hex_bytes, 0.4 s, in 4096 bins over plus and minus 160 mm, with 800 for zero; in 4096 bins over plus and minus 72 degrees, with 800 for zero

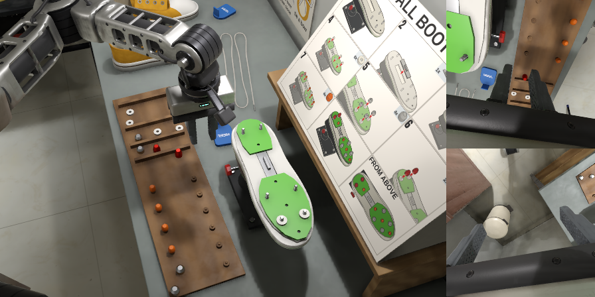R -146 517 91, 0 100 0, 9 0 100, 110. L -37 693 572, 1 100 0, -95 0 -30, 26. Base. Camera 873, 0 79 61, 100 0 0

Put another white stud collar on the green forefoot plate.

8008008008008008000004219779F98007F3780C33800800800
